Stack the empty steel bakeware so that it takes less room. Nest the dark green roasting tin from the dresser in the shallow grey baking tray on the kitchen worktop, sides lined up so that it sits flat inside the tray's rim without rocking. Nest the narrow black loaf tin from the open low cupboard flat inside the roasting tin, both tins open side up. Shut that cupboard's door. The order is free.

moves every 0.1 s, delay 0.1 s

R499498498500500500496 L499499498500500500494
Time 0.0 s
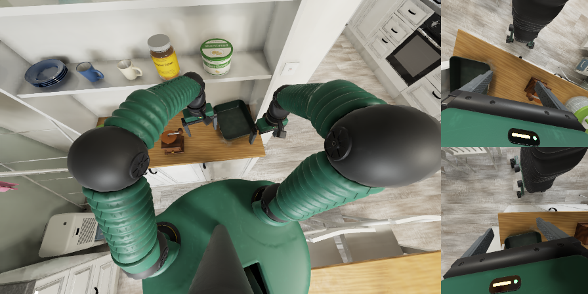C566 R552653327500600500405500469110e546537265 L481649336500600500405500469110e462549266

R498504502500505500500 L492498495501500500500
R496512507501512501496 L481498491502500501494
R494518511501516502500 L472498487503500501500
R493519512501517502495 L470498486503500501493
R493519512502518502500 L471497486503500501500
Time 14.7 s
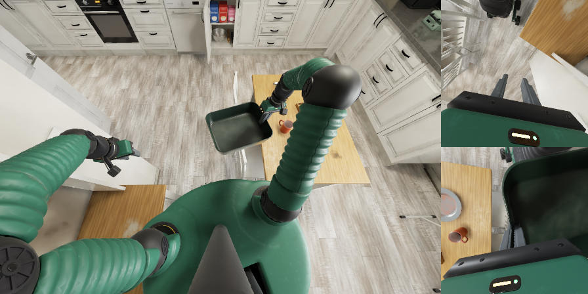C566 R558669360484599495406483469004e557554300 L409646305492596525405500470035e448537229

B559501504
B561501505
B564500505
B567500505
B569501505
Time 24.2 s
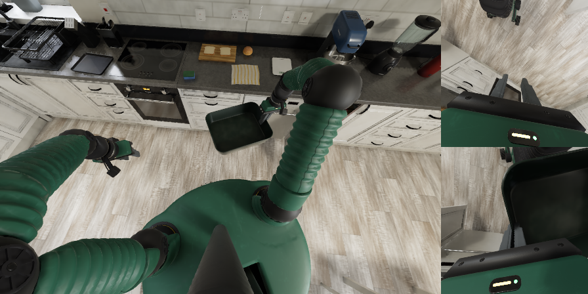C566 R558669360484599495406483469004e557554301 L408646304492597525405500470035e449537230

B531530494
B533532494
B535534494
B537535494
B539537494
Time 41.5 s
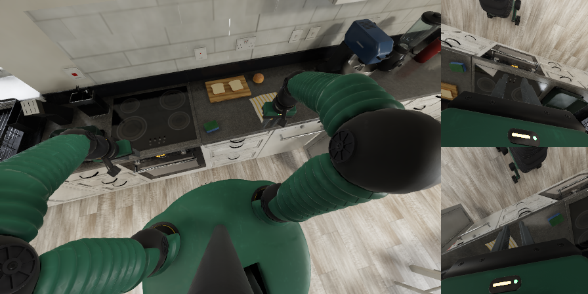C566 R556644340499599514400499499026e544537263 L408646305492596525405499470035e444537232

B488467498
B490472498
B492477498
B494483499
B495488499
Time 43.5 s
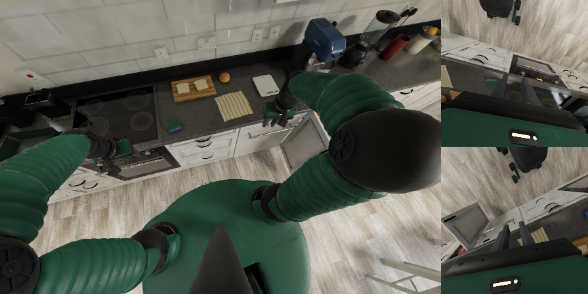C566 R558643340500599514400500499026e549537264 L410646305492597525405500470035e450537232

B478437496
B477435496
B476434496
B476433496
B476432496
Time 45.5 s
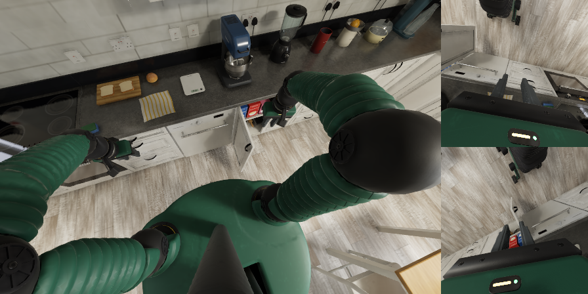C566 R556644340499599514400499499026e544537263 L408646305492597525405499470035e444537232

B494482499
B495488500
B497493500
hold
B500496500
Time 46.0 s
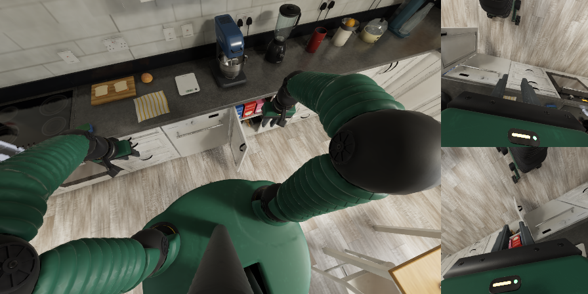C566 R555644340499599514400499499026e545537263 L408646305492597525405499470035e446537232

B500491499
B500486499
B500481500
B500475500
B500471500
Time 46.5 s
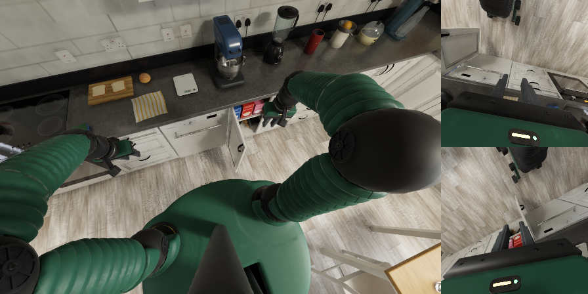C566 R558643341500599514400500499026e549537264 L410647305492597525405500470035e449537232

B500467499
B500462499
B500458499
B499454499
B499450499
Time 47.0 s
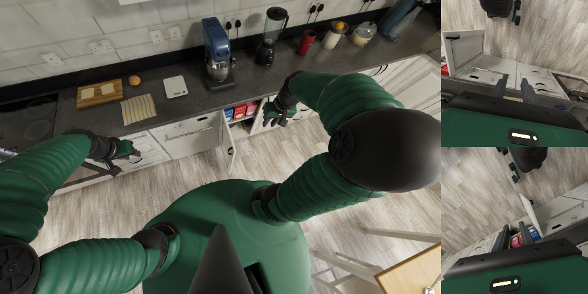C566 R558643341500599514400500499026e546537263 L410646305492597525405500470035e447537231

B499446499
B499443499
B499440499
B500437499
B500434499
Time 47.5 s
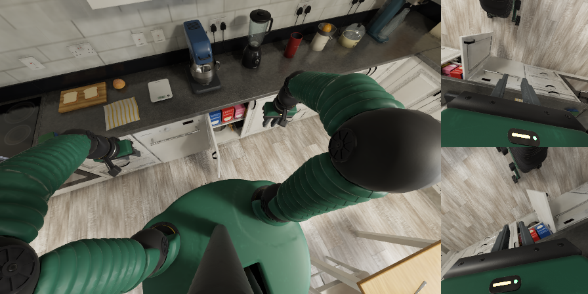C566 R557643341500599514400500499026e545537263 L410646305492597525405500470035e446537231

B499432499
B499431499
B499430498
B499428498
B499427499
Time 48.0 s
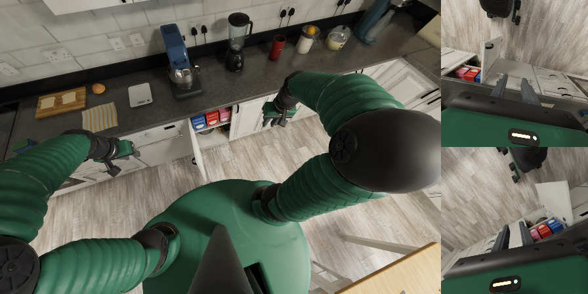C566 R557644340500599514400500499026e544537262 L409646305492597525405500470035e445537231

B499427499
B499427499
B499427499
B499428498
B499429498
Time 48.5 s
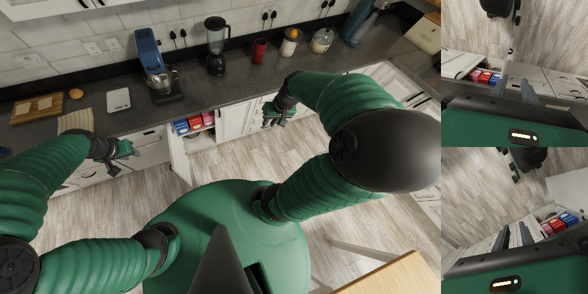C566 R557644340499599514400500499026e544537262 L409646305492597525405500470035e444537230

B500430499
B500432499
B499434499
B499436499
B499439499
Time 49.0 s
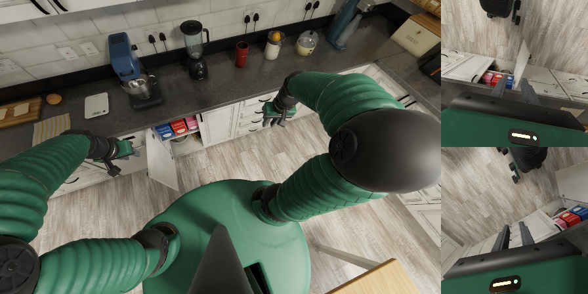C566 R557644340499599514400499499026e547537263 L409646305492597525405500470035e447537231

B499442499
B499445499
B500449499
B500453499
B499456499
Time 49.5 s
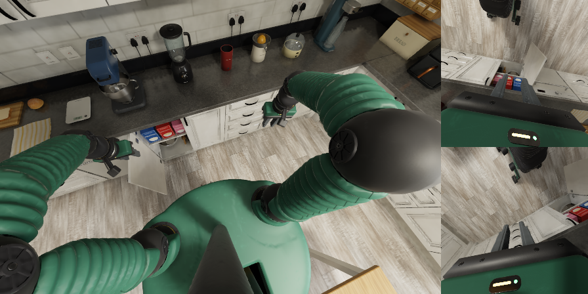C566 R556644340499599514400499499026e544537262 L408646305492597525405499470035e444537231

B499460499
B500465499
B500470499
B499474500
B499479500
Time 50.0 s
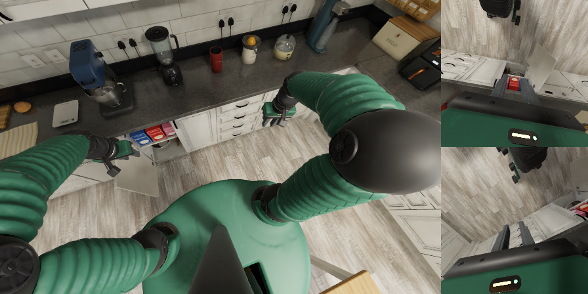C566 R556644340499599514400499499026e544537262 L408646304492597525405499470035e445537231

B500484499
B500489500
B500494500
hold
hold
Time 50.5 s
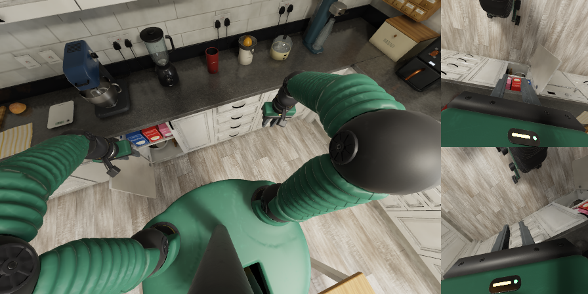C566 R556644340499599514400499499026e546537263 L408646304492597525405499470035e446537231

hold
L496500500500500501500
L490502506501498503500
L480506515502496507500
L469510523504495510500
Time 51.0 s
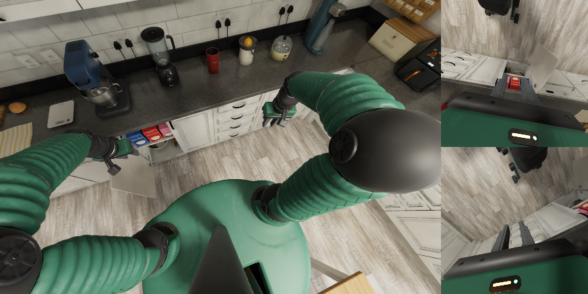C566 R557644340499599514400500499026e548537264 L406647307488596525405497468035e448537234

L461514533506495512500
L457518541509495512500e483513541
L459522549512496511500e478518544
L467527555516498509500e476523546
L479532559519501504500
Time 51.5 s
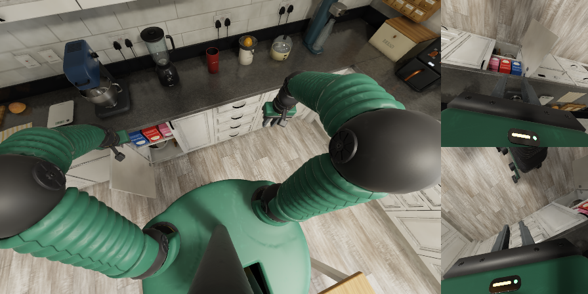C566 R557644340499599514400500499026e547537263 L385657328468587537410485459035e440543253

L493536560520503498500e473534544
L506537555520504494500e474538540
L519538548520506489500e475539534
L526535539519506486500e475539528
L529530529516505485500e478536521
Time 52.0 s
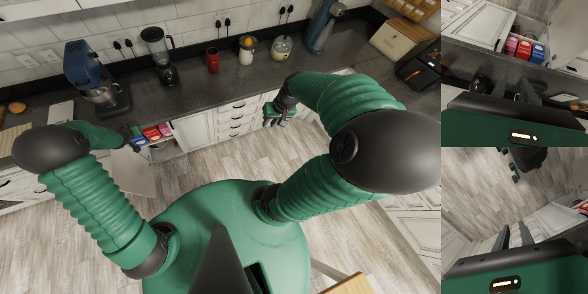C566 R557644340499599514400500499026e548537263 L386676355477575562408504461035e426561274

L527523520513504485500e481530515
L523516512509504488500e486523510
L515508506506503492500e491515506
L507502502e495508502
hold
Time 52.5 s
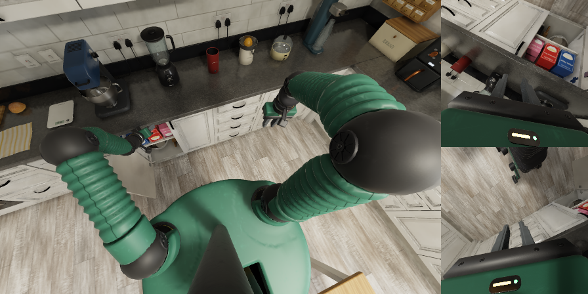C566 R557644340499599514400500499026e548537263 L398688366498564577410532471035e418575282

L501499498
hold
hold
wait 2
L501497498
hold
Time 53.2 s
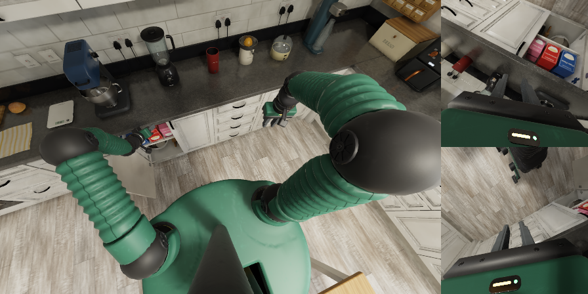C566 R557643340499599514400500499026e548537263 L398688366498563577410532471035e418575282

hold
hold
hold
R500501499 L500501499
R500504499e500505502 L500504499e500507501
R500508499e500510501 L500508499e500510500
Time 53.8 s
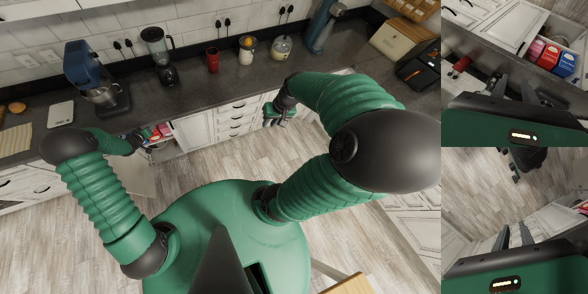C566 R557644340499599514400500499026e548537263 L398688365498563577410532471035e418575282

R501511499e500514500 L501511499e500513500
R501514499e500516501 L501513499e500516500
R500517499e500519501 L501516499e500519500
R500520499e500521502 L500520499e500522501
R501523499e500522503 L500523499e499524502
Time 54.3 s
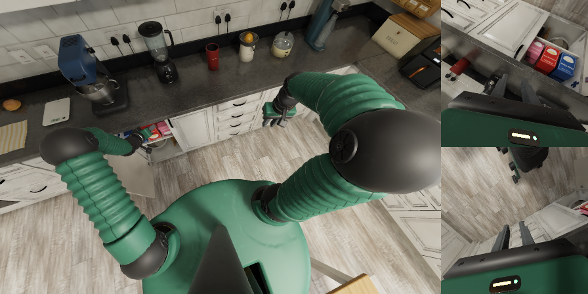C566 R557644340499599514400500499026e548536263 L398688366498563577410532471035e418574282

R501525499e499522504 L500525499e499526503
R500524499e500522503 L500524499e499525502
R500522498e500522502 L501521499e499523501
R501519498e500521501 L501519499e500521500
R500518499e500521501 L500518499e500521500
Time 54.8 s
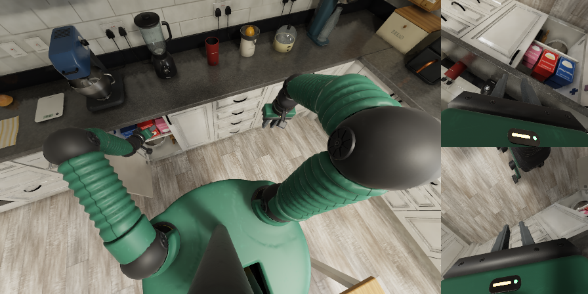C566 R557646340499599514400500499026e548536264 L398690365498563577410532471035e417575282

R500519499e500521501 L500519499e500522500
R500519499e500521501 L500518499e500521500
R500519499e500521501 L501519499e500521500
R501518499e500521501 L501519499e500521500
R501520499e500521502 L500520499e500522501
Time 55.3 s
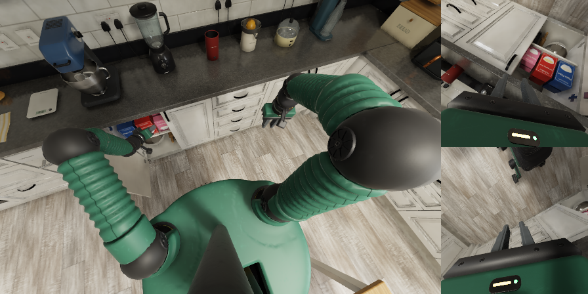C566 R557645340499599514400500499026e548537264 L398689366498563577410532471035e417576282

R500520499e500521502 L500519499e500521500
R500519498e500521501 L500518499e500521500
R500520499e500521501 L500519499e500522500
R501520499e500521501 L501520499e500522500
R501519499e500521501 L501519499e500522500
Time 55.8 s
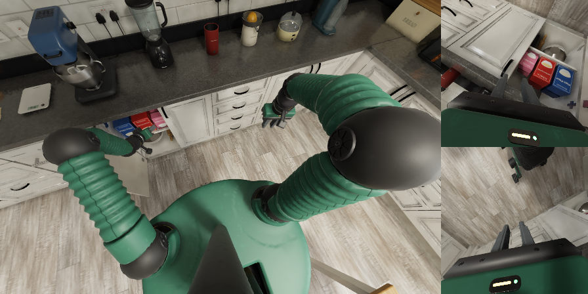C566 R557645340499599514400500499026e548537264 L398690366498563577410532471035e417576283

R500518499e500521501 L500518499e500521500
R500520499e499521502 L500520499e500522501
R500520499e499521502 L500520499e499522501
R500520499e500521501 L500519499e499521500
R501519499e500521501 L500518499e500521500
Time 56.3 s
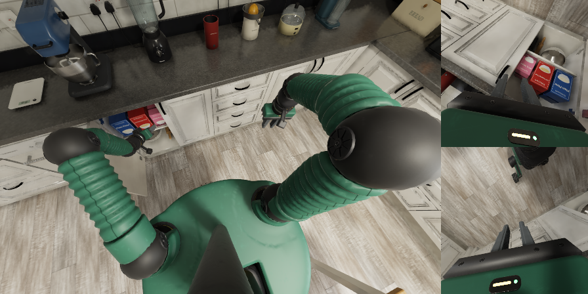C566 R557645340499599514400500499026e548536264 L398690366498563577410532471035e417575283

R501518499e500521500 L501518499e500521500
R500519499e500521501 L501520499e500522501
R500519499e500521501 L500520499e500522501
R500520499e500521502 L500520499e500522501
R500519499e500521501 L500518499e500521500
